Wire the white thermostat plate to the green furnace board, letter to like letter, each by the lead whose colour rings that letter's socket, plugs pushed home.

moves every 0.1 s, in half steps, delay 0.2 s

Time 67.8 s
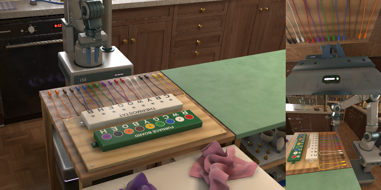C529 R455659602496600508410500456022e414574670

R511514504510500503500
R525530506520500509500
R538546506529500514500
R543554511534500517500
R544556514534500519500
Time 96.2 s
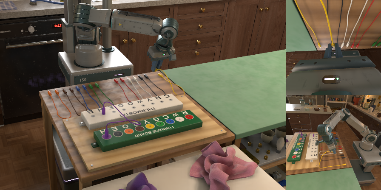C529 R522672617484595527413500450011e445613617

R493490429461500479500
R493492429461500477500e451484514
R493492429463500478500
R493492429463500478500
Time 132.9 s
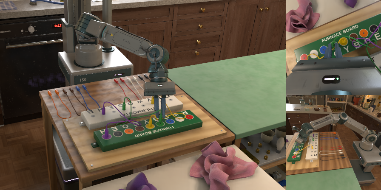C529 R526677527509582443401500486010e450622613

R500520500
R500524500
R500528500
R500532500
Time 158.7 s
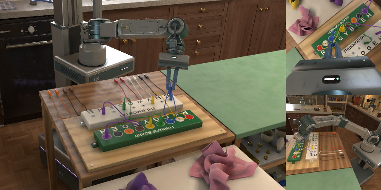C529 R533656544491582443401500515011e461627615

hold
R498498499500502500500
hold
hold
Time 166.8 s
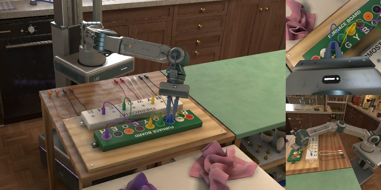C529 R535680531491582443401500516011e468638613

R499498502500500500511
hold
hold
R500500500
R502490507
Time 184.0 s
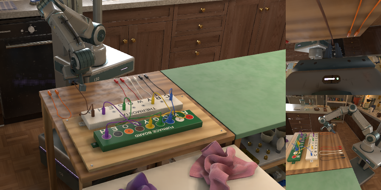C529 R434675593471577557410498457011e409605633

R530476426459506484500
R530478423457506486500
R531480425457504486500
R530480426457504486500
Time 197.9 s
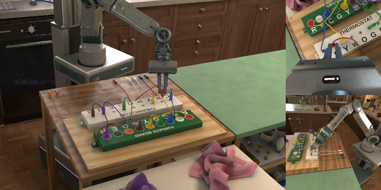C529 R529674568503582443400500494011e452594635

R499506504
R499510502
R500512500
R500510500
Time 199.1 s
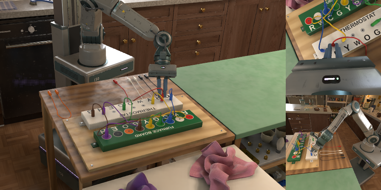C529 R529679568503581441400500495011e452597633

R500528500
R499528502
R499530502
R501502498502500501500
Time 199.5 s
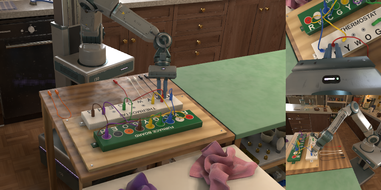C529 R529680568503581441400500495011e452598632

R500498500504500501500
R500498500
hold
hold
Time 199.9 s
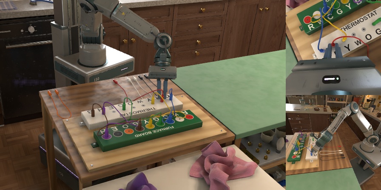C529 R529680568503582442400500495011e452598631

hold
R499498502503498500500
R499496502
R499496502500500500500
hold
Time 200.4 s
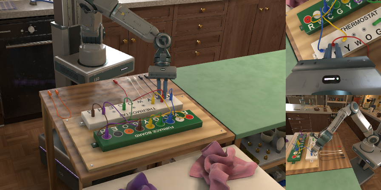C529 R529680568504582443400500494011e451599631

hold
R500500500
hold
hold
hold
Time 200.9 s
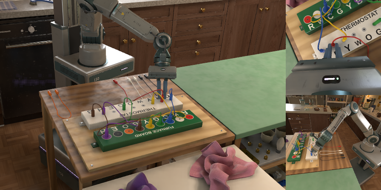C529 R529680568503582443400500494011e451599631

R500500500500500500511
hold
R499498502
R498484512
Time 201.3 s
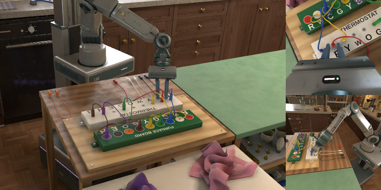C529 R529680568503582443400500494022e451599631

R497464526
R494448542506498502500
R489440551515494504500
R474450556526488509500
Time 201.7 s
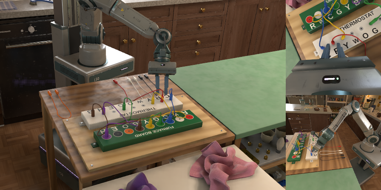C529 R528673573503583444400499494022e449594635

R459470559538484513500
R447492558545480514500
R440508554545480514500
R434518552545480514500
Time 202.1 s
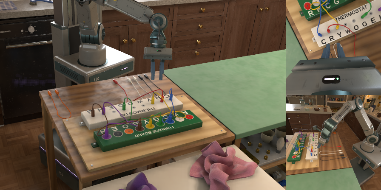C529 R522666584501592462401494484022e443591638

R434522552545480514500
R432522550545480514500
R432522550544480516500
R434522552544480516500
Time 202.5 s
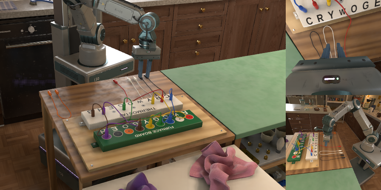C529 R508669595494600493406492467022e433595635

R435522550544480516500
R434522549544482516500
R436522549543482514500
R444518542535484511500
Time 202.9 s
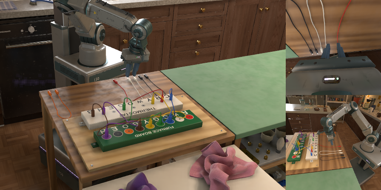C529 R492674607480594526413495450022e426602629

R454514534524490509500
R472508521512496505500
hold
hold
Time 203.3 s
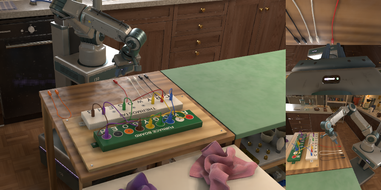C529 R482677614472587540418500443022e423606628

hold
hold
R495508512512502507500
R491516521524506515500
R489520522529508519500
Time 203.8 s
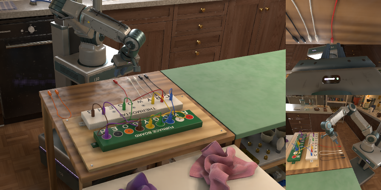C529 R482677615472587541418500443022e422606628

R488518524529508519500
R491520524529508519500
R492524519527508517500
R493530515523506514500
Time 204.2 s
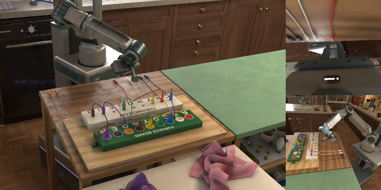C529 R480681620465573558415501448022e425612622

R494534513515504510500
R497532510
R499526504502500501500
R499514502
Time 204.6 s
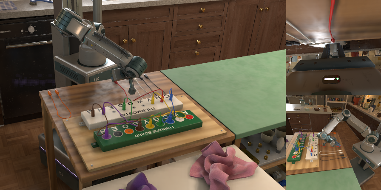C529 R478687623461558571412500452022e428621617

hold
hold
R500504500500500500478
hold
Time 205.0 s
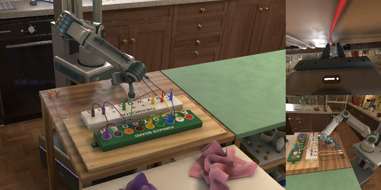C529 R478690624460557572412500452022e428623616

hold
hold
R498492499
R498470499
R504446495490502497500
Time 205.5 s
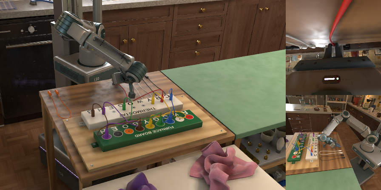C529 R478690624460557572413500452010e429623616

R510432488477506494500
R520432475466508490500
R531442463462510489500
R540458452459510490500
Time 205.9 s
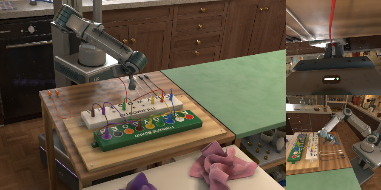C529 R480679622464566566411497454010e427611623

R546470445458510488500
R548478441458510488500
R548480441458510488500
R548480441458510488500
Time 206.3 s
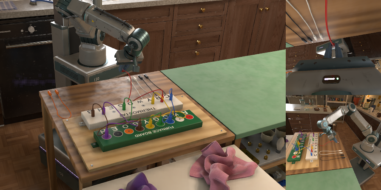C529 R487671612474584548408493462010e429604628

R548480441458510488500
R547480440458510488500
R547482440458510488500
R547480440458510488500
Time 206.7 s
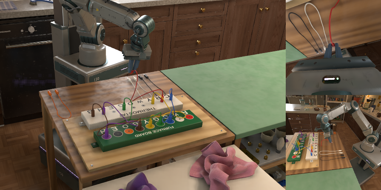C529 R498666600484596521405490471010e433598632

R550480440458508488500
R548480441458508488500
R548482441458510488500
R547482440458510488500
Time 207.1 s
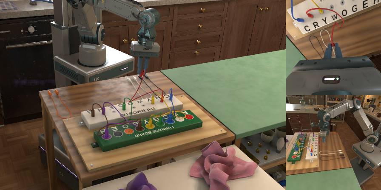C529 R510661585494599487402492482010e439593636

R550482440458510488500
R550484440458510488500
R551488438459510490500
R560494430470508493500
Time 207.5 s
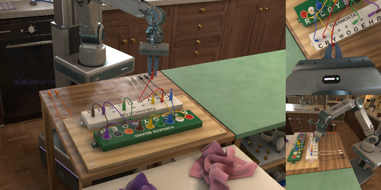C529 R519658574500592461401496490010e443591638

R572500419
R580508410
R581512411
R575528425e591600456
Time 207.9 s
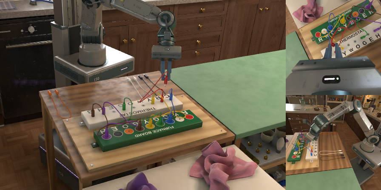C529 R533656559502582443400500496010e455596634

R563550446
R545566465
R529564487
R516558500
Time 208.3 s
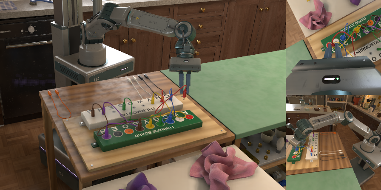C529 R549661542502582443400500496010e474616625

R509546502
R506528502
R502512501
hold
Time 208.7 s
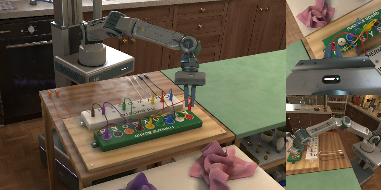C529 R553673541502582443400500496010e479623623

hold
hold
hold
hold
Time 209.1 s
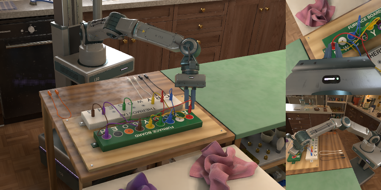C529 R554675541502582443400500496010e479623623

R500504500
R501506498
R500510497
R501510498
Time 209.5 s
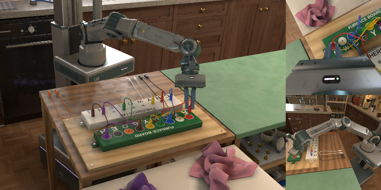C529 R554675541502582443400500496010e479624623

R500510500
R500512500
R498512499
R498514499
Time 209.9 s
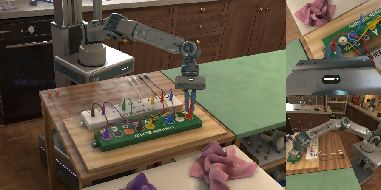C529 R554677541502582443400500496010e479625622

R500516500
R500518500
R500522500
R498524499
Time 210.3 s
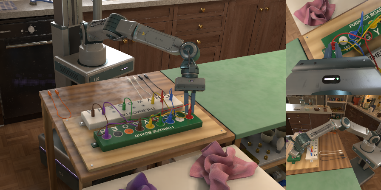C529 R554678541503582442400500496010e479625622

R498524499
R500526500
R500532500
R501502498502500501500
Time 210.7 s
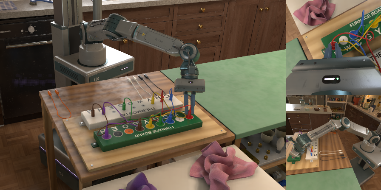C529 R554680541503581441400500496011e479625622

R500502500
R498502499503500500500
hold
hold
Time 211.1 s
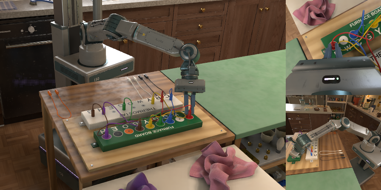C529 R554680541503581442400500496011e478625622

hold
R500498500502500501500
R499494502
hold
hold
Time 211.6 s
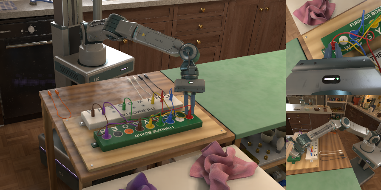C529 R554680541503582442400500496011e479625622

R499498502
hold
hold
hold
R500500500
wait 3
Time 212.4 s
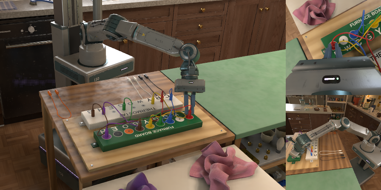C529 R554680541503582442400500496011e479625622

R500500500500500500511
hold
hold
hold
R499494504
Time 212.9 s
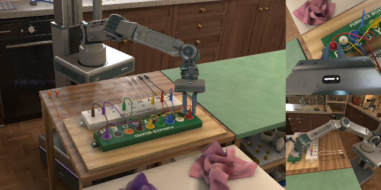C529 R554680541502582442400500496022e479625622

R499476514
R498456527
R496442543
R488438555504498501500
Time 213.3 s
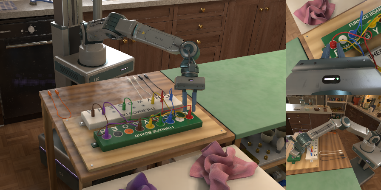C529 R554675544503582442400500496022e477622623

R473442574520496504500
R457452589536492507500
R444470596545490509500
R436486600548488508500
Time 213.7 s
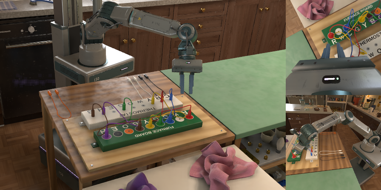C529 R548663559502589454400498492022e469610626

R433502600548488508500
R431510599546488510500
R432522597546488510500
R434530596548488508500
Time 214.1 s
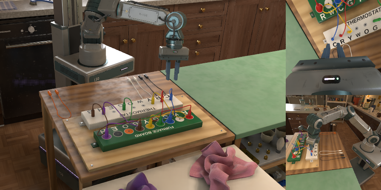C529 R536662578499598481401496484022e459606626

R435536594548490508500
R435536594546490510500
R438534591546488510500
R441532586545490509500
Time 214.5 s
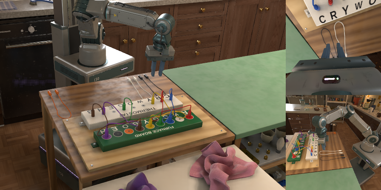C529 R521668598492599513403496475022e446607624

R447530576539492506500
R456526565532492506500
R465520552520494504500
R475514536512498502500
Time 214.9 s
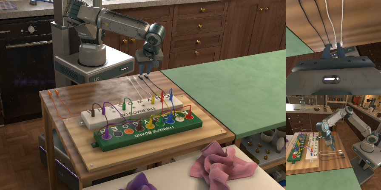C529 R509675616485590540406499467022e437611622

R486506520
hold
hold
hold
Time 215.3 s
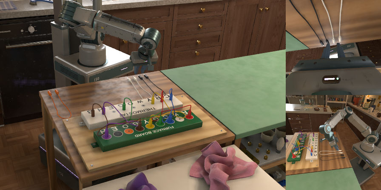C529 R505677622483587547406500466022e432612621

hold
R497508513513498506500
R492516525528498510500
R493520528532500511500
R491518526531500513500
